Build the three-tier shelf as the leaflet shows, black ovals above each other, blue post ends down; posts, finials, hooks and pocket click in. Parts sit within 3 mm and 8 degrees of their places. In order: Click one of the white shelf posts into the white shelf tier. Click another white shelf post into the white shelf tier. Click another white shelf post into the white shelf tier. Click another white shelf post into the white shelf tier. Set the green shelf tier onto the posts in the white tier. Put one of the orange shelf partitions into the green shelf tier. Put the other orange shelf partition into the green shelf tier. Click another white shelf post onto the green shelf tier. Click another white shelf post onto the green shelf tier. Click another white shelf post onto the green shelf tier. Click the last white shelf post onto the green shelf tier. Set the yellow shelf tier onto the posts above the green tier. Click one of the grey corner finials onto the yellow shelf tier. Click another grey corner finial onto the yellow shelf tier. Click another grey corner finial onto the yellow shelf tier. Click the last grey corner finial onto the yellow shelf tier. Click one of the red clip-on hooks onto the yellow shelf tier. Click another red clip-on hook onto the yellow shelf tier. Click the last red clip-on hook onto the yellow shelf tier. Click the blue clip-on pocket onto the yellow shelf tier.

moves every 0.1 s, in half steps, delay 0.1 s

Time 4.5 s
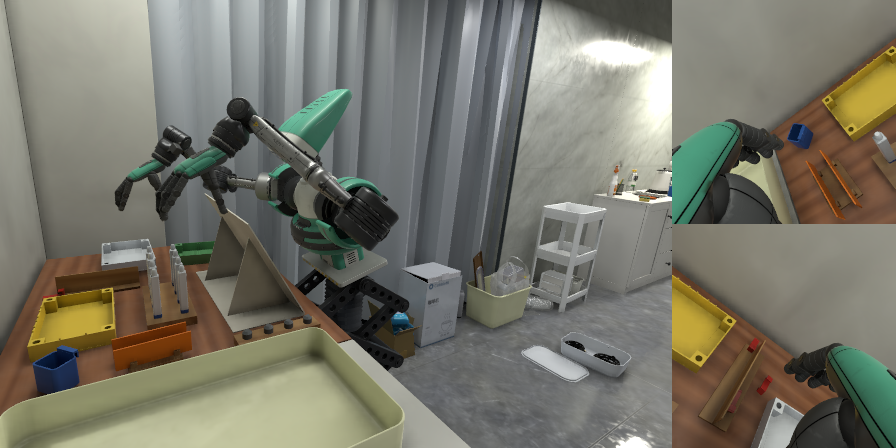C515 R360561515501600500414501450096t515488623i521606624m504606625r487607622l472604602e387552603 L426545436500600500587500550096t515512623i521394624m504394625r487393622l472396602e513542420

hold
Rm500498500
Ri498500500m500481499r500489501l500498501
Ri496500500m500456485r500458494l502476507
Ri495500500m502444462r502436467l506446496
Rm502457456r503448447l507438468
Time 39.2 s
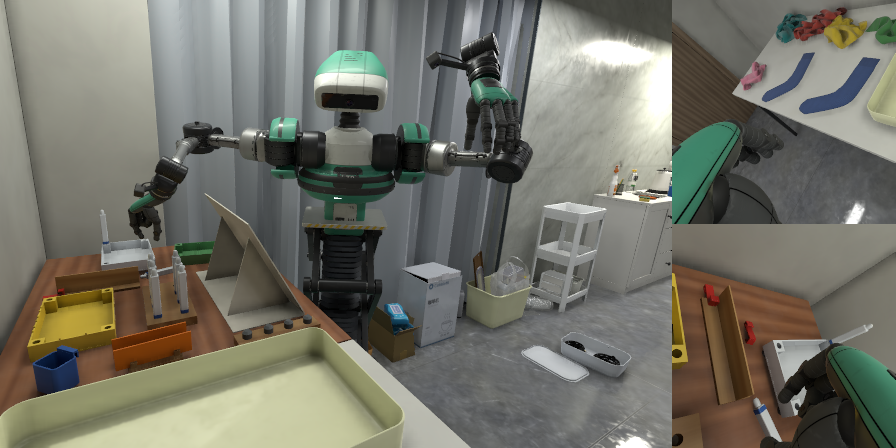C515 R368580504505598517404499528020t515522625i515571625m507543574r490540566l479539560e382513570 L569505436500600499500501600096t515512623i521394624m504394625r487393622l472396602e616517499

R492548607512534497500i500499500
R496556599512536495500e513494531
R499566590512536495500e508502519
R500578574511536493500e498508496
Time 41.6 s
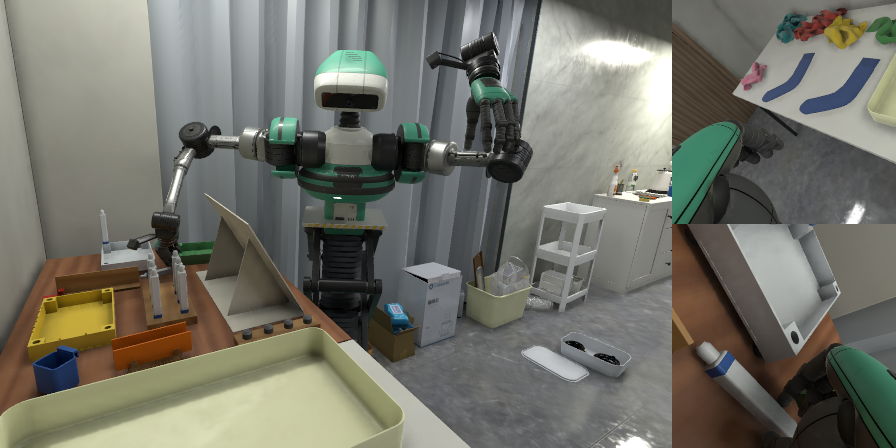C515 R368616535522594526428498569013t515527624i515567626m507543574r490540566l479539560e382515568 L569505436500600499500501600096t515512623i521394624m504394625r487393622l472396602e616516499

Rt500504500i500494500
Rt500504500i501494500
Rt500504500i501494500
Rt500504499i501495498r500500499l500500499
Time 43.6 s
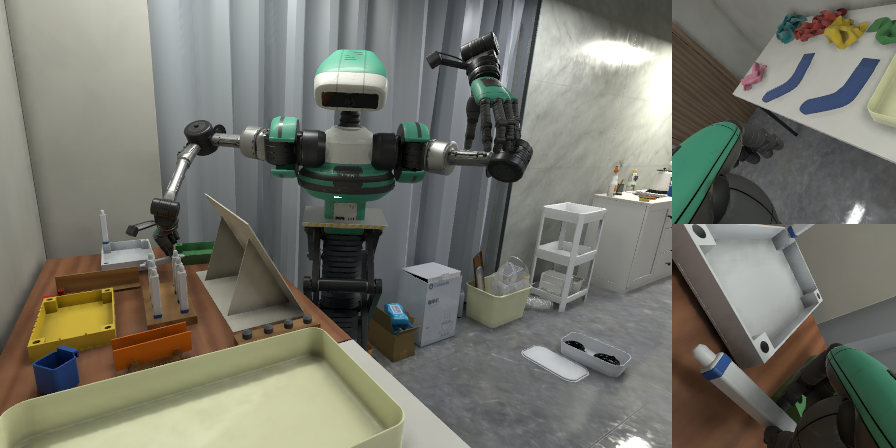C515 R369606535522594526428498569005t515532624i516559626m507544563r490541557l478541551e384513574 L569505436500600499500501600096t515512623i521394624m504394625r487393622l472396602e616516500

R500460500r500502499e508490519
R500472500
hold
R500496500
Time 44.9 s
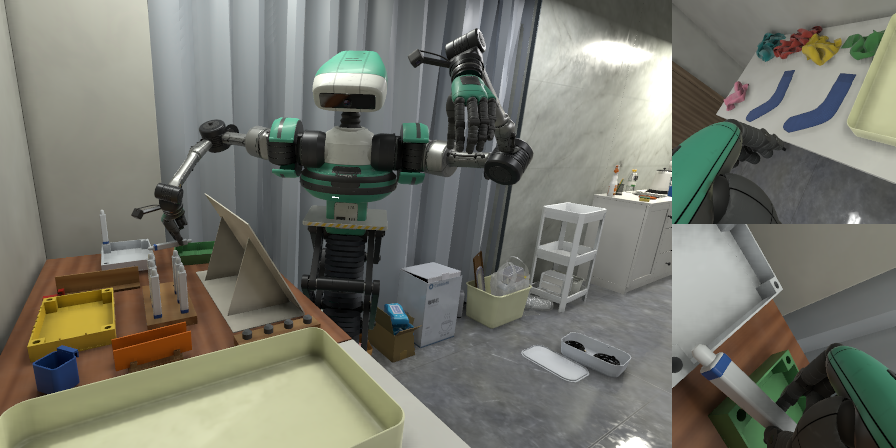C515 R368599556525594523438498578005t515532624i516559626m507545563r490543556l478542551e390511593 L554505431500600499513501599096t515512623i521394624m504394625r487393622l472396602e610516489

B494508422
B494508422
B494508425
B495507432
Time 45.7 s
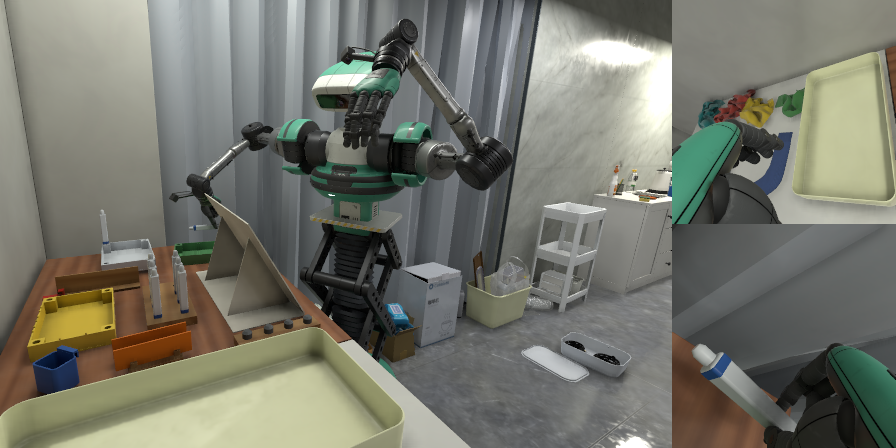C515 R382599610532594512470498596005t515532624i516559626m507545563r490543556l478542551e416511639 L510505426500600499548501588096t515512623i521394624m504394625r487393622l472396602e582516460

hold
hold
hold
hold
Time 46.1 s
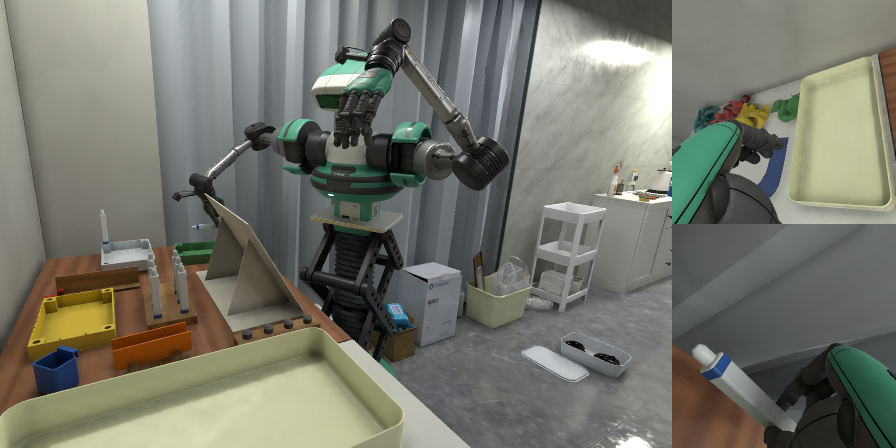C515 R383599613532594511472498596005t515532624i516559626m507545563r490543556l478542551e419511642 L507505427500600499550501587096t515512623i521394624m504394625r487393622l472396602e579516458

R491498494500490500500
R478496486500478500500
R468496478500468500500
R463498474500462500500
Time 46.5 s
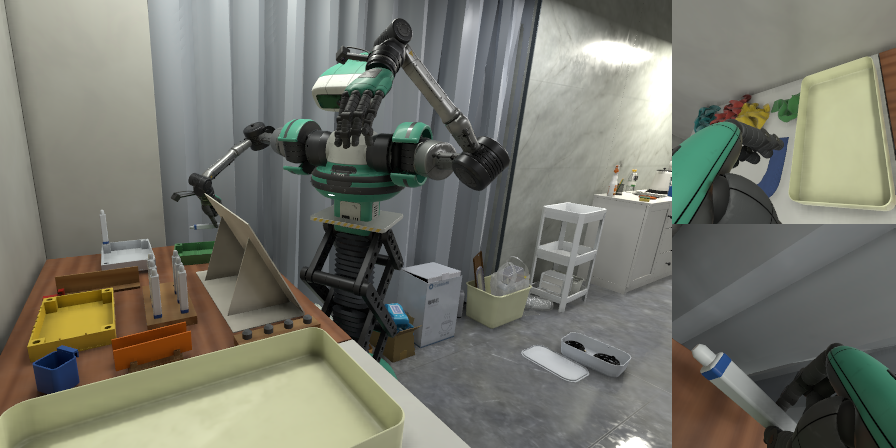C515 R380598611531594514463498593005t515532624i516559626m507545563r490543556l478542551e418511641 L508505427500600499550501587096t515512623i521394624m504394625r487393622l472396602e579516458

R459500472500460500500
R456500472500458500500
R457502473500458500500e489506491
R457502473498458501500e493506493
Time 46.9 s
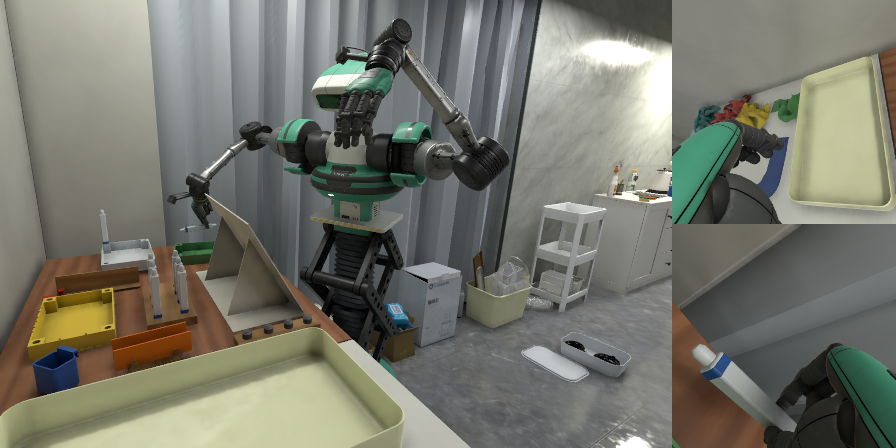C515 R371598606526594523438498579005t515532624i516559626m507545563r490543556l478542551e415511638 L507505427500600499550501587096t515512623i521394624m504394625r487393622l472396602e579516458

R459504472498460501500e493504493
R459506472500460500500
R458504471500458500500
R457506473500458500500
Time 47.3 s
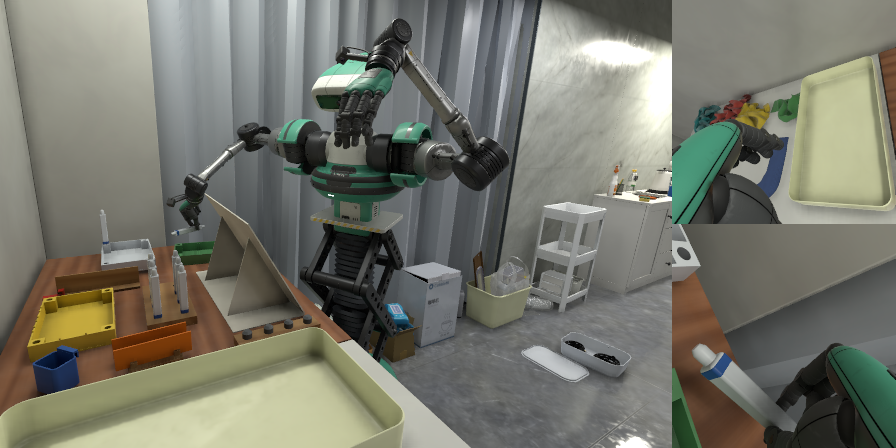C515 R363600600519594529419499558005t515532624i516559626m507545563r490543556l478542551e413512636 L507505427500600499550501587096t515512623i521394624m504394625r487393622l472396602e579516458

R460508477500460500500
R460508474498460501500
R460510474498458501500
R460512474500458500500
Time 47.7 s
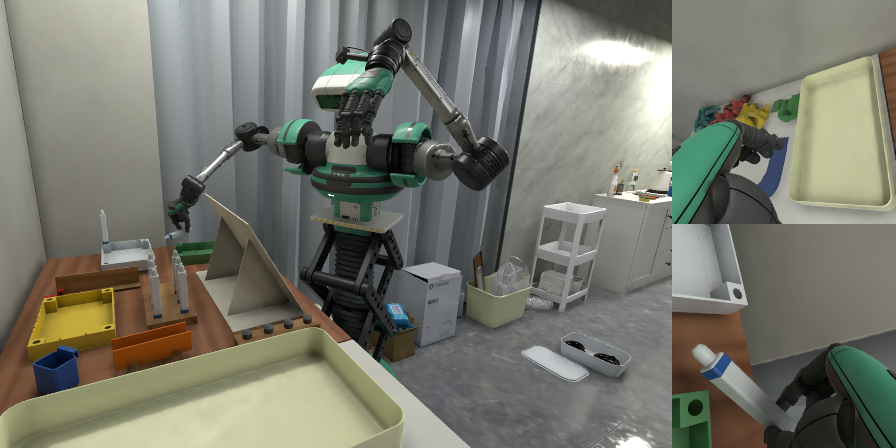C515 R354601595511594533405500532005t515532624i516559626m507545563r490543556l478542551e411512634 L507505427500600499550501587096t515512623i521394624m504394625r487393622l472396602e579516458

R461516476500460500500
R464518476500460500500e495508496
R468524481500460500500t503517495
R471528483498460501500
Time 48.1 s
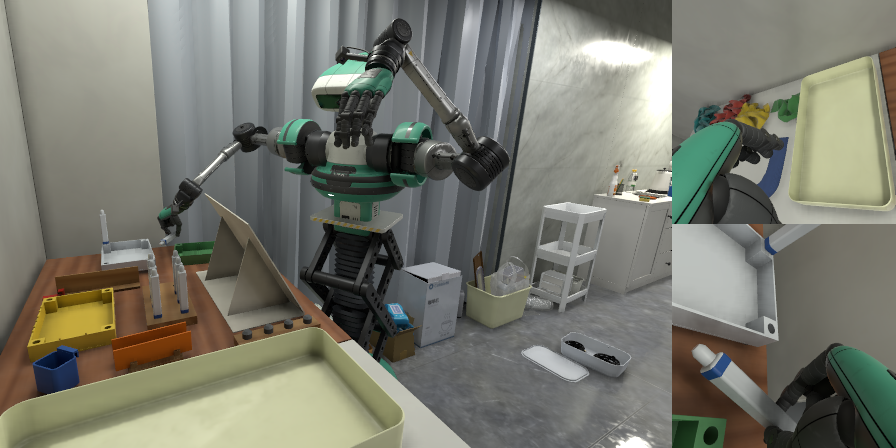C515 R347604591503594535400500508005t515532624i516559626m507545563r490543556l478542551e409512633 L507505427500600499550501587096t515512623i521394624m504394625r487393622l472396602e579516458

R483530490498468501500
R491522494498478501500
R496512498500488500500
hold
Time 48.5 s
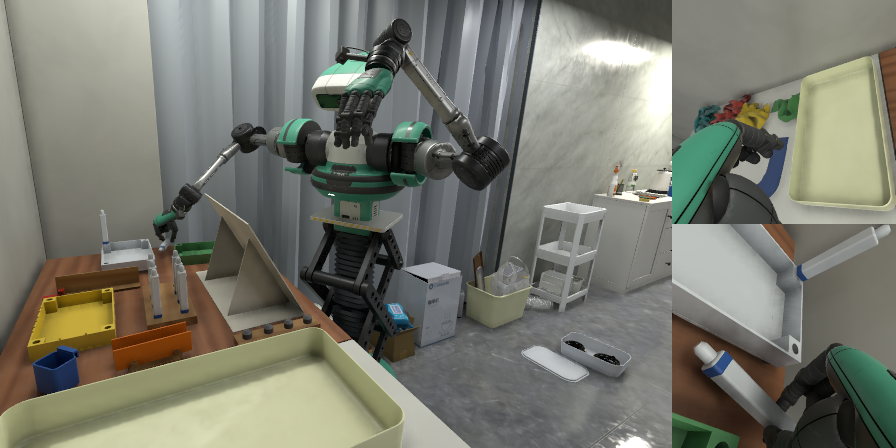C515 R342610588495594534401500484005t516532624i516559626m507545563r490543556l478542551e408513632 L507505427500600499550501587096t515512623i521394624m504394625r487393622l472396602e580516459

R501500502
R501498502498500501500
hold
hold
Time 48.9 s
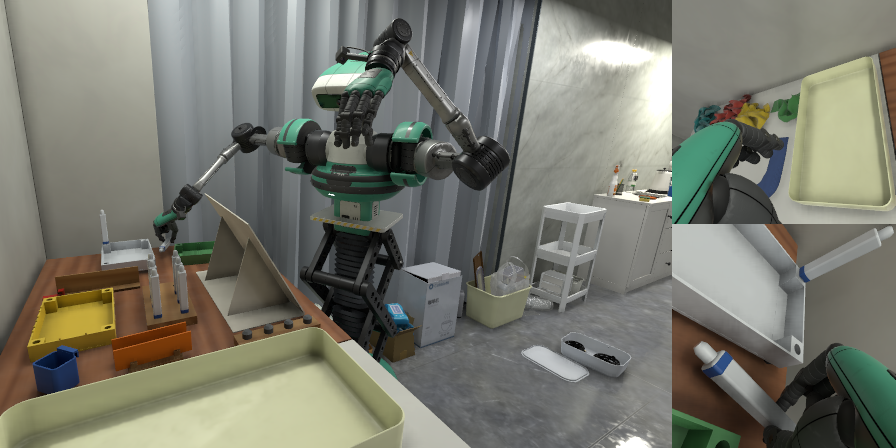C515 R342610588494594534401500483005t516532624i516559626m507545563r490543556l478542551e409513632 L507505427500600499550501587096t515512623i521394624m504394625r487393622l472396602e580516458

R499510498499498498500
R495520496496498498500
R494524495496496498500
R494522495496496498500
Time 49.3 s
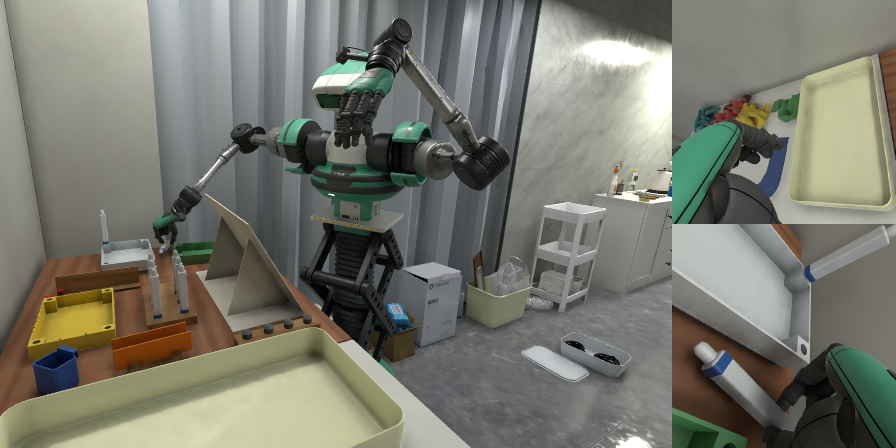C515 R342613587495594532402501482005t516532624i516559626m507545563r490543556l478542551e408513631 L508505427500600499550501587096t515512623i521394624m504394625r487393622l472396602e580516458

R498516497
R499512498
R498510501498500501500
R500512500
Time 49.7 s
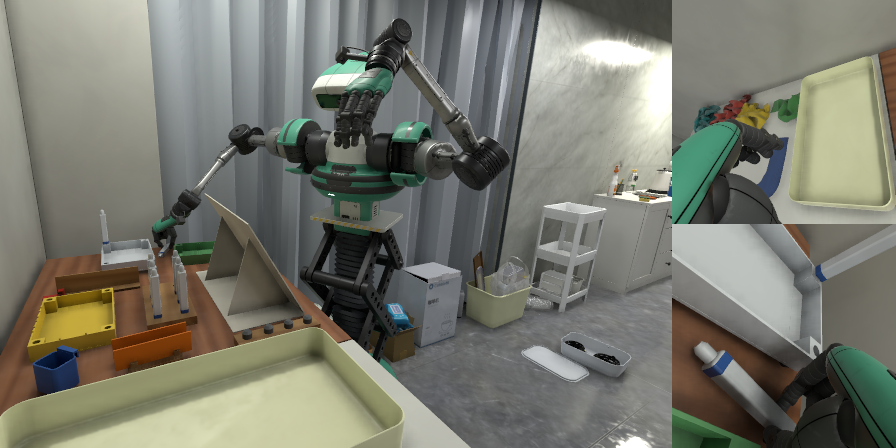C515 R341616587495595531402501480005t516532624i516559626m507545563r490543556l478542551e407514629 L507505427500600499550501587096t515512623i521394624m504394625r487393622l472396602e580516458

hold
hold
hold
R501502502t503522492i504479491
R501500502r500500501
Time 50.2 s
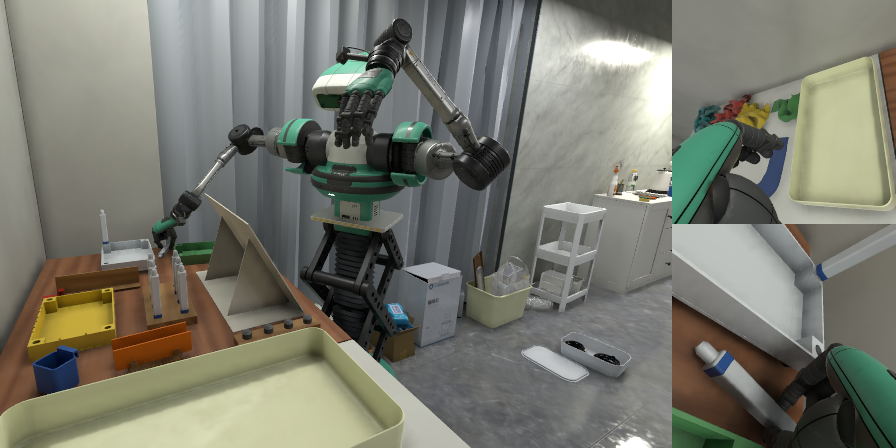C515 R341617587494595531402500480005t516532624i516559626m507545563r490543556l478542551e406515629 L508505427500600499550501587096t515512623i521394624m504394625r487393622l472396602e580516458

R502500499t500507498i500493498r500500501
Rt499499500i498501500r500500499
Rt499498500i498502500r500500499
Rt500498500i499502500
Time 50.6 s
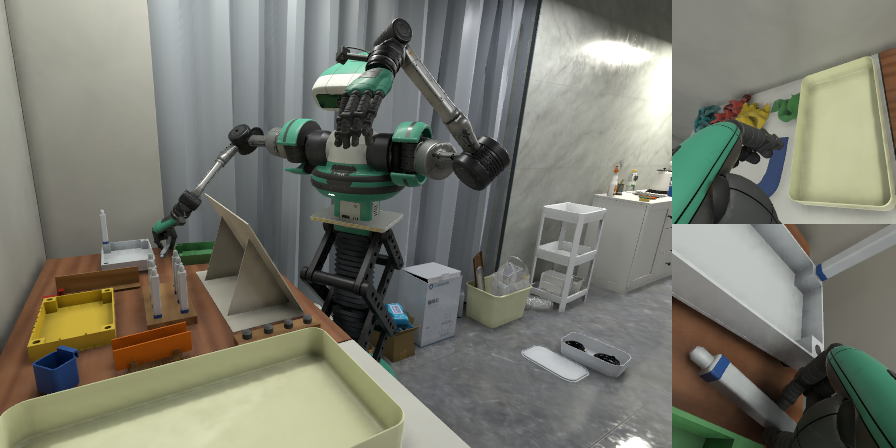C515 R341617587494595531402501480007t515530624i517560626m507545563r490543556l478542551e406515629 L508505427500600499550501587096t515512623i521394624m504394625r487393622l472396602e580516459

Rt501498500i499502500
Rt500495500i498507500m500500502r500499501l500499501
Rt500492500i499510500m500498504r500499502
Rt499494500m500499507r500498506l500499504
Rm500500504r500499504l501499504
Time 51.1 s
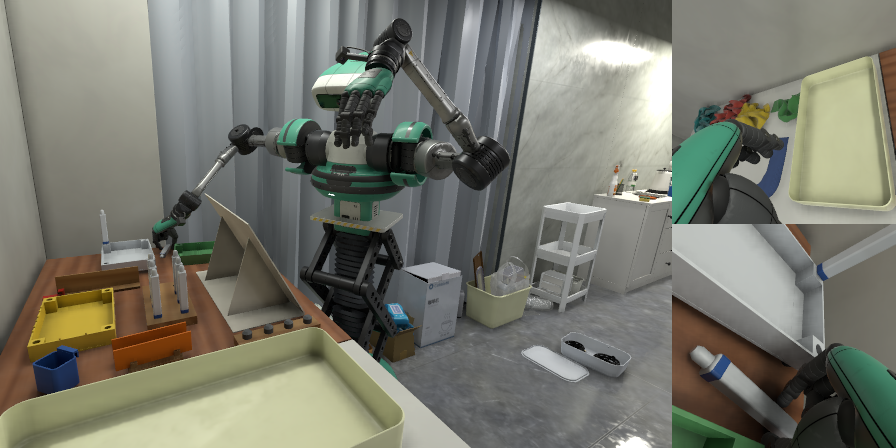C515 R341617587495595531402501480015t515525625i515567626m507544565r490542557l478541551e406515629 L507505427500600499550501587096t515512623i521394624m504394625r487393622l472396602e580516458

Rm499500506r500497505l501499506
Rm499500505r500498504
Rm500500502l500499504
Rm500501502r500500502l500500502
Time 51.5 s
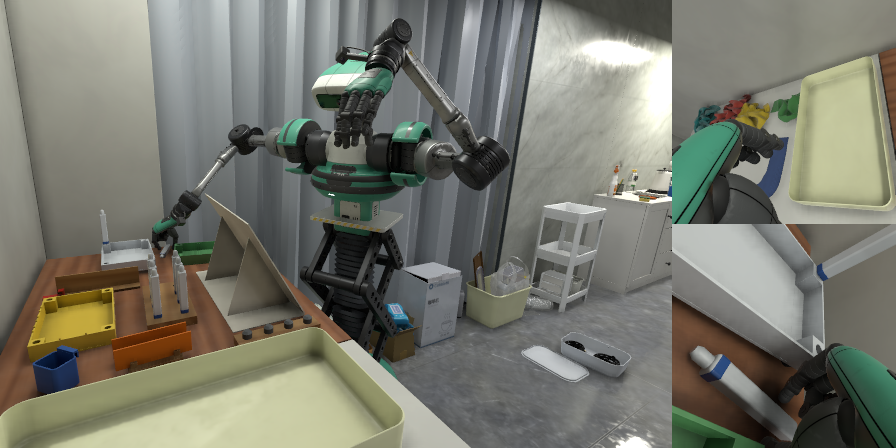C515 R341617587495595531402501480021t515522624i515572626m506543573r490539563l479539558e406515629 L507505427500600499550501587096t515512623i521394624m504394625r487393622l472396602e580516458

hold
Rr500501501
Rm500500501r500501501
Rr500501501
hold
hold
R499500503
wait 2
